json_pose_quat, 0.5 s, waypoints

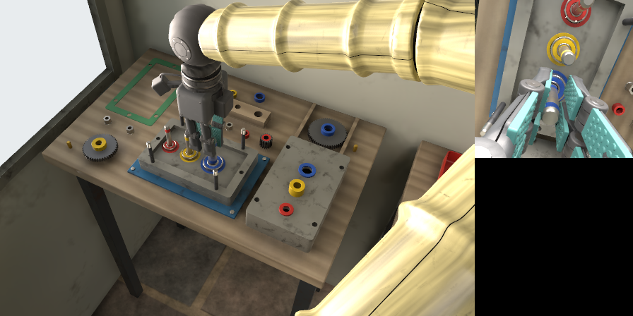R 641 -133 90, 1 1 -100, 96 -26 0, 16. Camera 116 -295 707, 62 12 -77, 20 -98 0
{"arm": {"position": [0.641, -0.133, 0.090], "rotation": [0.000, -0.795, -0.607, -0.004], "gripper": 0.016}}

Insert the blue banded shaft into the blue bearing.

{"arm": {"position": [0.641, -0.132, 0.079], "gripper": 0.000}}
